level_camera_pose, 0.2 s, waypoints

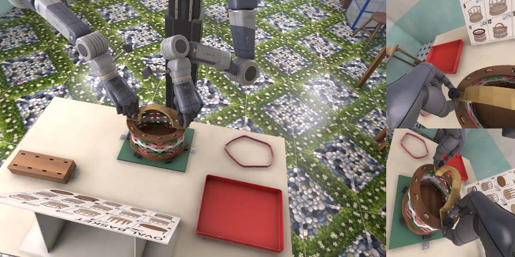R -164 658 595, 0 100 0, 74 0 -68, 10, tips 16 30 124, 15 64 125, 6 45 63, -10 42 56, -22 42 51. L 16 654 564, 0 100 0, -46 0 89, 9, tips 15 -30 124, 16 -64 125, 6 -45 63, -10 -42 56, -22 -42 51. Base. Camera 813, 6 77 63, 100 -7 0
R459665399500600500574500432010t500500500i500500500m500500500r500500500l500500500 L504664391500600500454500589009t500500500i500500500m500500500r500500500l500500500 B500500500

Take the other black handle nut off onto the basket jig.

R459665399500600500567500425011t500498500i499502500m500500501l500499501 L504662391500600500461500592000t502487496i502512496l501501501
